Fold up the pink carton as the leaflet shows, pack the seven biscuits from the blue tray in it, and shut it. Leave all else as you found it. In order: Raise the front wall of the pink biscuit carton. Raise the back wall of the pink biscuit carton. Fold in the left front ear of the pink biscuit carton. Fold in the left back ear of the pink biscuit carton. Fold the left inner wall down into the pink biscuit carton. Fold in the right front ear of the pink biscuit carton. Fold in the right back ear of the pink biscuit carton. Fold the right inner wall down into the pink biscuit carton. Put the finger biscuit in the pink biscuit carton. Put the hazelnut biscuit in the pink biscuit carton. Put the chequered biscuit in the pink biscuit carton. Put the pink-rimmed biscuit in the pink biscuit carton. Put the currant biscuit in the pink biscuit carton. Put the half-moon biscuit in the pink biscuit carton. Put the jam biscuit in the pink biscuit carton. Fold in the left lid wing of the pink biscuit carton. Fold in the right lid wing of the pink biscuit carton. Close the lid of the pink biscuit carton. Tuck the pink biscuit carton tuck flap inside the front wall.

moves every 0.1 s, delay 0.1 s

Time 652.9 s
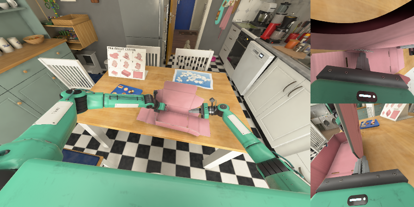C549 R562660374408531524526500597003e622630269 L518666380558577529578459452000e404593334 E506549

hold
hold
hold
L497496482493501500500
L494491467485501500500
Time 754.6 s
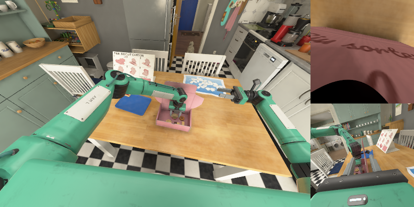C549 R593608369403500525525505597045e638614263 L535670367500600500597500478052e455576342 E506549

hold
hold
hold
hold
L499479499
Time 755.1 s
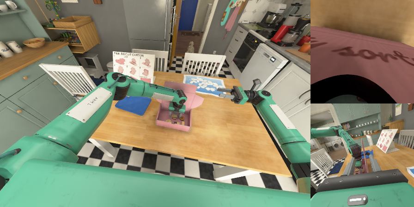C549 R593608369403500525525505597045e638614263 L535671367500600500597500478060e455576342 E506549

L499459500e493476504
L496450500e491471505
L490452500e485472504
Re498500503 L473466502499500500500e473478504
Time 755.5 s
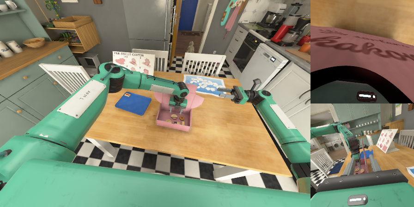C549 R593608369403500525525505597045e638614263 L533652367500600501597500477060e449564344 E506549

L457482505e460486504
Re499500503 L448494506e455493502
L447498506e454494499
L447500505e456496497
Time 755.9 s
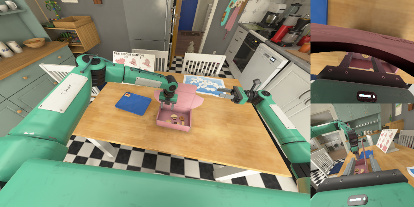C549 R593608369403500525525505597045e639614263 L513647370500600500597500477060e429558345 E506549

L447499505e457497495
L447499506e458498493
L447500508500500500507e459499491
L448502512500501500500e463500490
